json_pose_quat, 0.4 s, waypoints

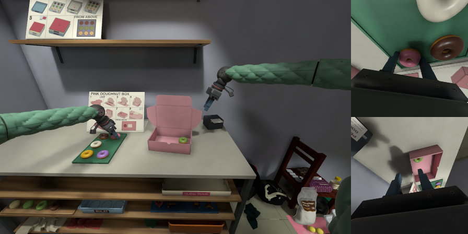R 760 -497 229, 18 36 -91, -86 51 3, 44. L 984 48 26, 17 -30 -94, 87 49 0, 55. Base. Camera 149 -40 508, 84 -35 -42, -39 -92 0
{"right": {"position": [0.760, -0.497, 0.229], "rotation": [0.173, -0.483, 0.850, 0.116], "gripper": 0.044}, "left": {"position": [0.984, 0.048, 0.026], "rotation": [0.149, 0.500, 0.849, -0.088], "gripper": 0.055}, "base": [0.000, 0.000, 0.000]}

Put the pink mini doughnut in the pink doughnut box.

{"right": {"position": [0.760, -0.498, 0.229]}, "left": {"position": [0.982, 0.053, 0.042], "rotation": [0.150, 0.500, 0.849, -0.088]}}
